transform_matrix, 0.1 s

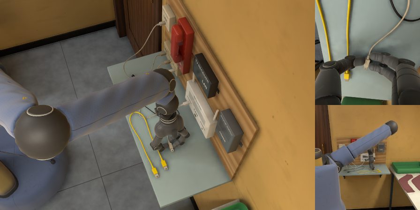R 385 -836 4, -4 -11 -99, 93 -37 1, 9, tips 0 -17 159, 15 15 160, -15 14 160. Base. Camera -102 -1177 1238, 41 34 -85, 64 -77 0
matrix: 0.372 0.928 -0.036 0.385 0.921 -0.374 -0.114 -0.836 -0.119 0.009 -0.993 0.004; gripper: 0.009; thumb: 0.000 -0.017 0.159; index: 0.015 0.015 0.160; middle: -0.015 0.014 0.160
base: 0.000 0.000 0.000

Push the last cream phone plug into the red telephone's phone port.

matrix: 0.369 0.929 -0.038 0.384 0.921 -0.371 -0.115 -0.836 -0.121 0.007 -0.993 0.006; gripper: 0.000; thumb: 0.000 -0.002 0.150; index: 0.015 0.003 0.154; middle: -0.015 0.002 0.154
